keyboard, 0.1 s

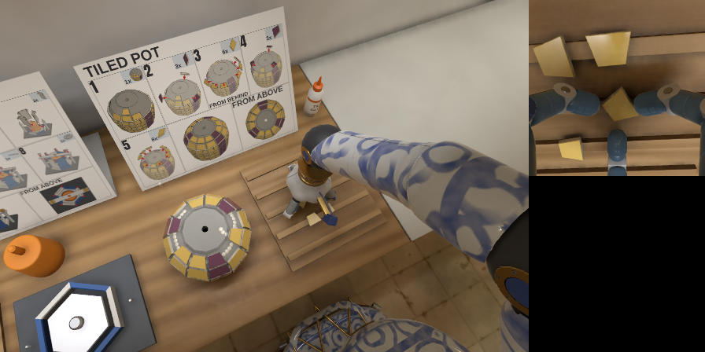R 124 690 249, 1 100 0, -99 1 12, 34, tips 0 -25 133, 22 12 132, -21 13 133. Base. Camera 713, 5 91 40, 100 -5 0

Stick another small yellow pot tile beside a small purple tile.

-
